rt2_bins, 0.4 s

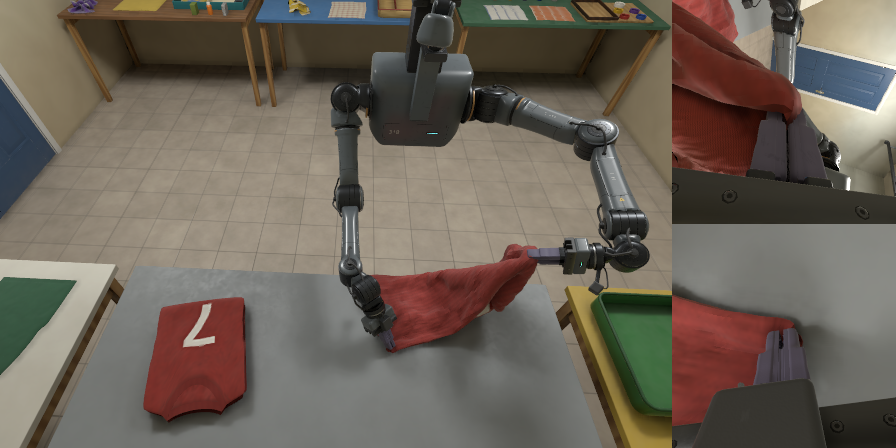R 724 -76 801, 44 40 -81, 67 -74 0, 2. L 598 273 1123, -17 -94 -31, -6 -30 95, 6. Base. Camera 1201 -210 1937, -64 -4 -76, -6 100 0

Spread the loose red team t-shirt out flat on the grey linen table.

0 128 128 128 128 128 128 250 128 128 128 128 128 128 254 128 128 128
